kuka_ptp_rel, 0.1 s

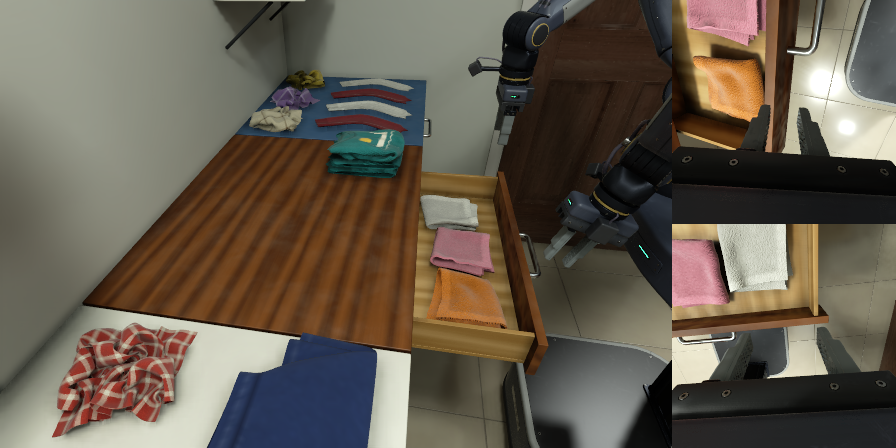R joints 44 31 55 112 -52 64 37, 412 -245 926, 1 0 -100, 0 -100 0, 70. L joints -12 41 20 140 -103 41 36, 321 82 832, 33 1 -94, -94 0 -33, 29. Torso joints 502. Base. Camera 598 720 1349, 18 -77 -61, -98 -21 -3

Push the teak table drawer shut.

L: PTP_REL {A1 -2.15, A2 3.41, A3 0.67, A4 -1.17, A5 -1.40, A6 2.11, A7 3.82}
